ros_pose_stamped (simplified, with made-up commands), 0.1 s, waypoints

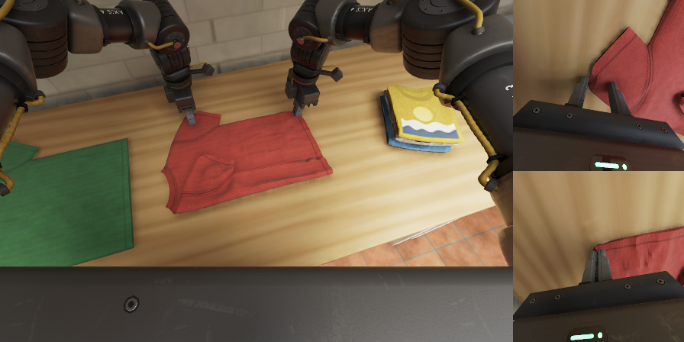R 643 -125 25, 3 1 -100, -95 -30 -3, 2. L 636 203 15, 0 0 -100, -96 -29 -1, 37. Base. Head 0 60. Camera 116 0 578, 50 0 -87, 0 -100 0
right_pose: {position: {x: 0.6432, y: -0.1252, z: 0.0247}, orientation: {x: -0.806, y: 0.592, z: -0.010, w: 0.011}}
right_gripper: {position: 0.0024}
left_pose: {position: {x: 0.6359, y: 0.2028, z: 0.0147}, orientation: {x: -0.804, y: 0.594, z: -0.001, w: 0.003}}
left_gripper: {position: 0.0373}
base: {forward: 0.0000, left: 0.0000, turn_left: 0.000}
head: {pan: 0.000, tilt: 1.052}

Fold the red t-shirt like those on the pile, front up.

right_pose: {position: {x: 0.6435, y: -0.1252, z: 0.0245}, orientation: {x: -0.805, y: 0.593, z: -0.005, w: 0.008}}
right_gripper: {position: 0.0040}
left_pose: {position: {x: 0.6335, y: 0.2027, z: 0.0132}, orientation: {x: -0.805, y: 0.594, z: -0.004, w: 0.006}}
left_gripper: {position: 0.0343}
base: {forward: 0.0000, left: 0.0000, turn_left: 0.001}
head: {pan: -0.003, tilt: 1.051}
